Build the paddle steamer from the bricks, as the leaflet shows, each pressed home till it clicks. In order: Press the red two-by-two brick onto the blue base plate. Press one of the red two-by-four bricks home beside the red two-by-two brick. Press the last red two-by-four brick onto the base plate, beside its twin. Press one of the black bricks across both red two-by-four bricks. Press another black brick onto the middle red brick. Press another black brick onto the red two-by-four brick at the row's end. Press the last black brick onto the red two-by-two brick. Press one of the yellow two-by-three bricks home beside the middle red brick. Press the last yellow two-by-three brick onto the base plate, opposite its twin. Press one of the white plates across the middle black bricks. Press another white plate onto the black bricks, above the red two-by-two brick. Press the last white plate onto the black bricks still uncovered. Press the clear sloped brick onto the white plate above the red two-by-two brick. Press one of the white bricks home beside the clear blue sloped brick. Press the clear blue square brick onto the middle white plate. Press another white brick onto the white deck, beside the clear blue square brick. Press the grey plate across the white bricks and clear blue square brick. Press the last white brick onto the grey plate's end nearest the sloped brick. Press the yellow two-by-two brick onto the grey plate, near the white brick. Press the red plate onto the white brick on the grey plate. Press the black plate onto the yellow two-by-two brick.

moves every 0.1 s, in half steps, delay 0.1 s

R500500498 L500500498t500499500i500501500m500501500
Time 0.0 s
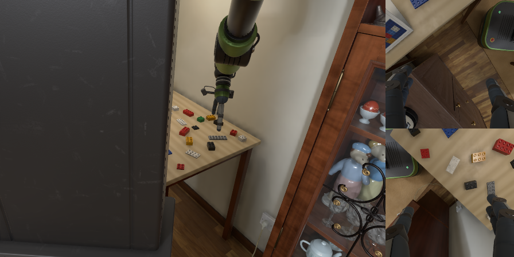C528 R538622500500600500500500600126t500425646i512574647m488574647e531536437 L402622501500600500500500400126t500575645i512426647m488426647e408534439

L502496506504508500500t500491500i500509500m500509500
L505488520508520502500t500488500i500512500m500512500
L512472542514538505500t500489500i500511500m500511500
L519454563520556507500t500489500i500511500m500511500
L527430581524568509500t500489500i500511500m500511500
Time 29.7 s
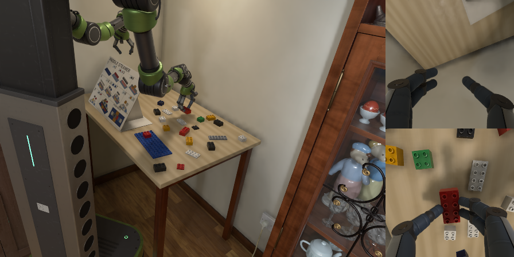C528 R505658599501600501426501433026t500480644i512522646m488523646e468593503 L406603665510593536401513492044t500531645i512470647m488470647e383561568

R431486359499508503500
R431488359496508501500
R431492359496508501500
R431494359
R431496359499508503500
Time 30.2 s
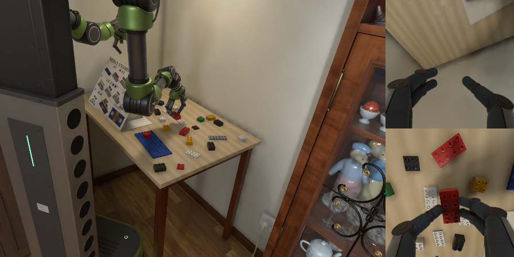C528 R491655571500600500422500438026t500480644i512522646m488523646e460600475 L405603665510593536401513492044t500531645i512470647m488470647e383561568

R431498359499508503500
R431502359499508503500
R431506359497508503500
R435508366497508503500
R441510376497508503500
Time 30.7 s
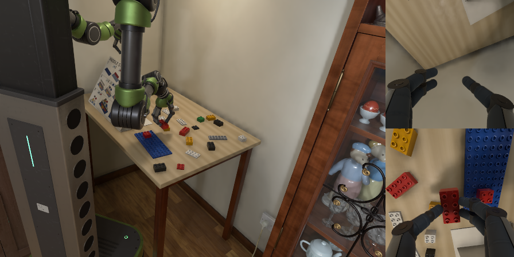C528 R477655543499600500418499442026t500480644i512522646m488523646e457598446 L405603665510593536401513492044t500531645i512470647m488470647e383561568

R453512400499508503500
R464512426498506501500
R479508456
Rt500521491
R496500493
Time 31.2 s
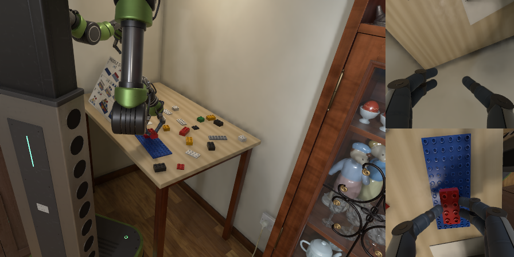C528 R468657523498600499416497446026t500480644i512522646m488523646e462592429 L406602665510593536401513492044t500531645i512470647m488470647e383561568

hold
hold
hold
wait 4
R498510501
R499518503502500499500
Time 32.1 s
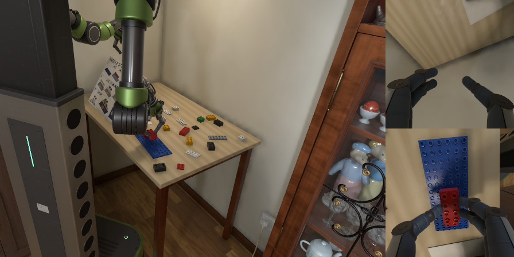C528 R467657523497600498416497446026t500480644i512522646m488522646e462592428 L406603665510593536401513492044t500531645i512470647m488470647e383561568

R499526503
R499528503
R499524503
R496520501
R498514501
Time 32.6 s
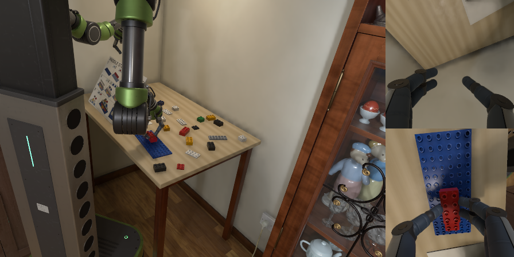C528 R467662523498600499416498446026t500480644i512522646m488522646e462593429 L406603665510593536401513492044t500531645i512470647m488470647e383561568

R497510499
R498508501
R498506501
hold
R499502498
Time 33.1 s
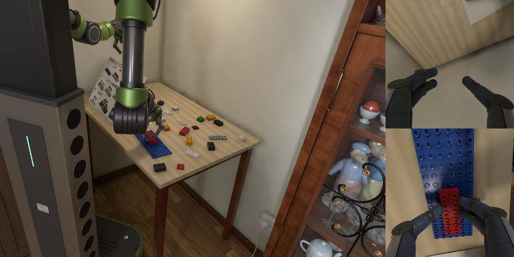C528 R467664524498600499416498446026t500480644i512522646m488522646e462593430 L406603665510593536401513493044t500531645i512470647m488470647e383561568

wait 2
R499506498
R499510498
R499516496
R499522496
R499526496
R501528496t500522491i500481494m500481494
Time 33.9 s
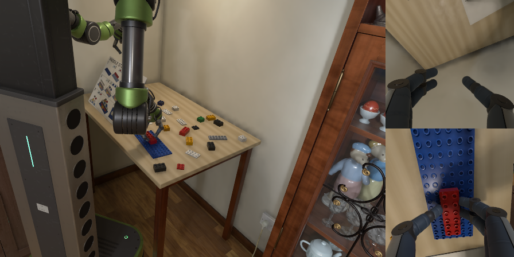C528 R467665524498600499416498446025t500480643i512522646m488522646e462593430 L405602665510593536401513493044t500531645i512470647m488470647e383561568

R501526496
R501526496
hold
hold
R499518496
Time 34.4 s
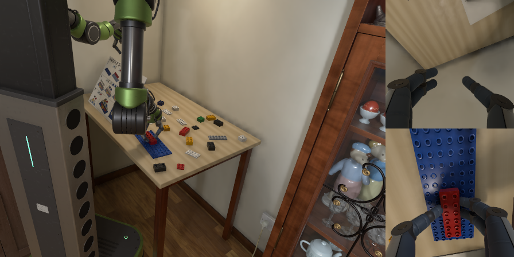C528 R467666524498600500416498446025t500481643i512523645m488523645e462593431 L405603665510593536401513493044t500531645i512470647m488470647e383561568

R499510496
R499502496
R499496496499500498500t500517494i500485496m500485496
Rt500506498i500495499m500495499
Rt500499500i500501500m500501500
R499498498t500498500i500502500m500502500
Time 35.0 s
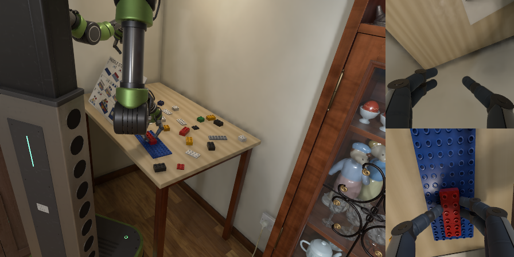C528 R467665524498600499416498446026t500480643i512523646m488523646e462593430 L406603665510593536401513492044t500531645i512470647m488470647e383561568

Rt500498500i500502500m500502500
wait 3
Rt500499500
R499494498t500498501i500501500m500501500
R499488498
R499474498t500498501
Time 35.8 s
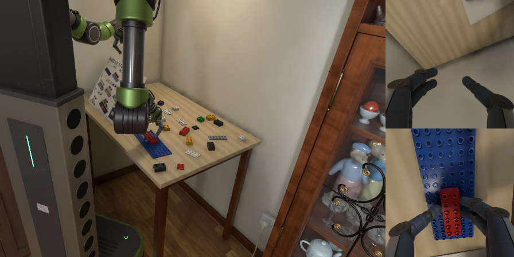C528 R467665524498600499416498446033t500476644i512526646m488526646e462593430 L406603665510593536401513492044t500531645i512470647m488470647e383561568

R500462500500504500500t500495501i500503500m500503500
R511458509500518500500t500495501
R528462520500534500500
R557466542501552497500t500497500
R579468560501564497500
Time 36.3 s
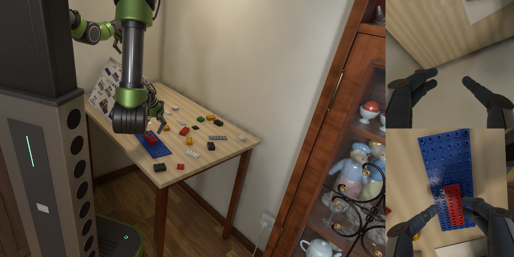C528 R470658526498600499410498456041t500471645i512529646m488529646e461594431 L406602665510593536401513492044t500531645i512470647m488470647e383561568

R598474572501568497500t500499500
R607480578499566498500
R610488581499564496500
R609494579499564496500
R603502575501566496500
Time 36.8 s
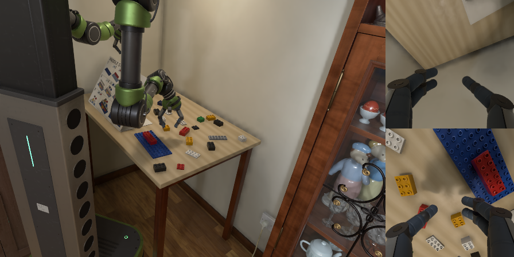C528 R489654541499600500400499500043t500469645i512529646m488529646e456599453 L405603665510593536401513492044t500531645i512470647m488470647e383561568

R595508567501564496500
R573512553499554496500
R550510536499542496500
R525506519
hold
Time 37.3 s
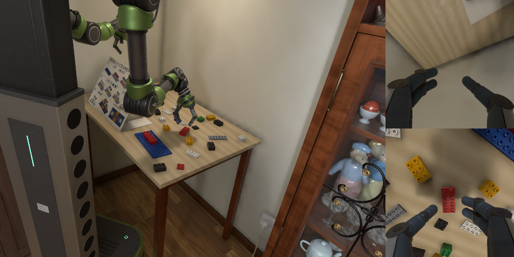C528 R506656553501600499408501538043t500469645i512529646m488529646e461600476 L406603665510593536401513493044t500531645i512470647m488470647e383561568

R503500501
R499500498500502500500
hold
hold
hold
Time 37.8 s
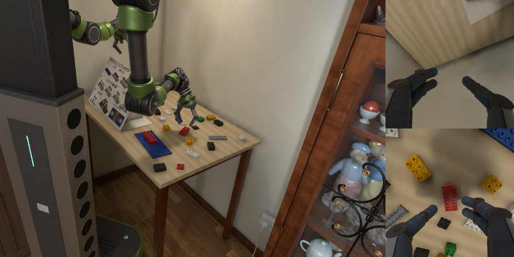C528 R506656553502600499409502541043t500469645i512529646m488529646e462600479 L406603665510593536401513492044t500531645i512470647m488470647e383561568

R497514499
R497528499
R497542499
R497544499
R497538499
R499530498t500503500i500497500m500497500
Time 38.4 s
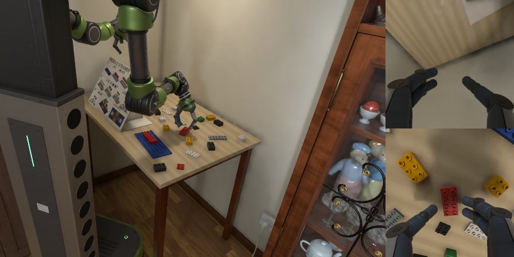C528 R506662553501600499409502541043t500469645i512529646m488529646e462600479 L406603665510593536401513492044t500531645i512470647m488470647e383561568

R499520498t500506499i500496499m500496499
R499512498t500503500i500497500m500497500
R499506498t500507498i500495499m500495499
Rt500514496i500489498m500489498
Rt500503500i500498500m500498500
